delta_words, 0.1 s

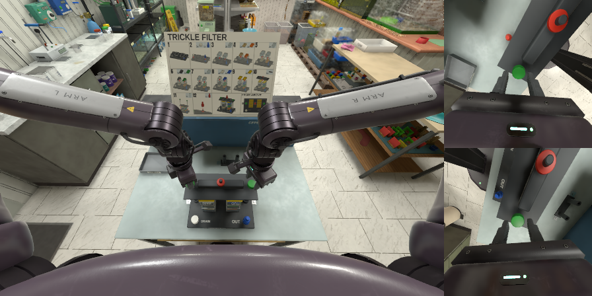R 111 492 230, 0 100 0, -45 0 89, 40. L -120 492 233, -1 100 0, 45 0 -89, 40. Base. Head 0 52. Camera 725, 0 79 61, 100 0 0

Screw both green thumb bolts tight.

R right 1 near 1 ccw 27 L near 1 ccw 26 B500500500 E499500
